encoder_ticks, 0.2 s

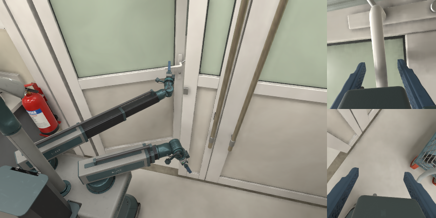R joints 59 6 2 0 -71 0, 303 -588 802, 18 -28 -94, -86 -52 -1, 80. L joints -41 226 226 -104 -53 6, 925 -341 1073, 96 19 19, 18 9 -98, 56. Torso joints 539. Camera -356 -621 1921, 69 18 -70, 23 -97 -2
2720,6,2,2053,1245,2044,80,1585,226,226,863,1447,2114,56,539

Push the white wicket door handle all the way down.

2720,6,2,2053,1245,2044,80,1589,228,228,857,1452,2118,56,539
